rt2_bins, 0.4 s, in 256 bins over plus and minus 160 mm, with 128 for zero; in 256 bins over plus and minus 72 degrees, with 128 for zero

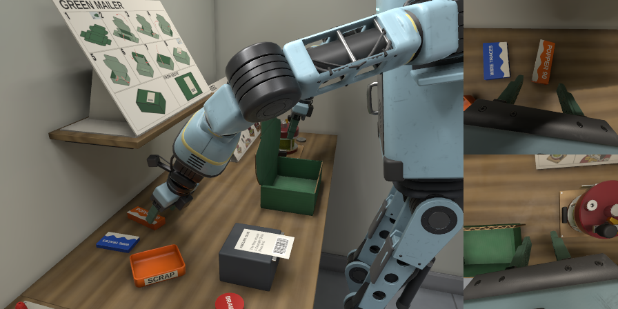R 331 -212 884, 26 0 -97, 17 -98 4, 40. L 582 271 803, 56 -18 -81, -29 -96 0, 68. Base. Camera 147 972 1286, 30 -88 -38, -95 -32 -2

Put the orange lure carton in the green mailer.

0 128 128 128 128 128 128 163 150 120 107 128 128 129 129 128 128 128
